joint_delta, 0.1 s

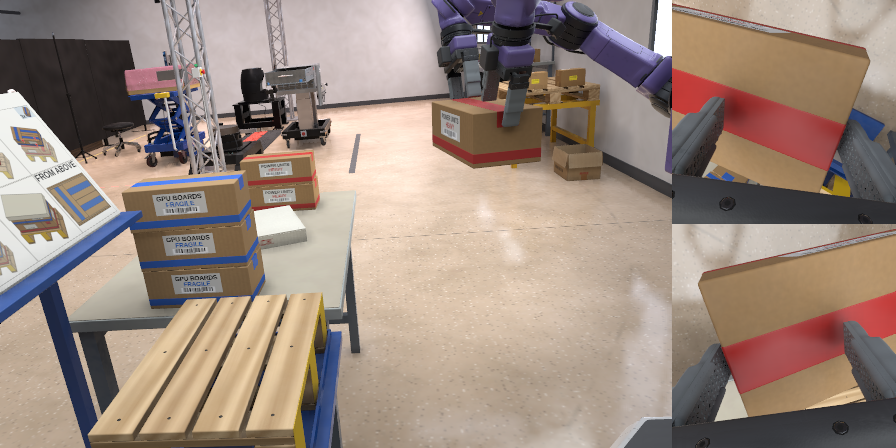R joints 131 23 58 59 5 -113 56, 570 -129 432, -7 35 -94, -18 92 35, 94. L joints 158 -4 17 76 40 -86 49, 536 48 432, 7 -34 -94, -18 92 -35, 94. Torso joints 713. Base. Camera 753 1056 565, 10 -94 -32, -99 -8 -9

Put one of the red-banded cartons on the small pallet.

R502504511512509517497500 L505506509507510518491500 B546500512
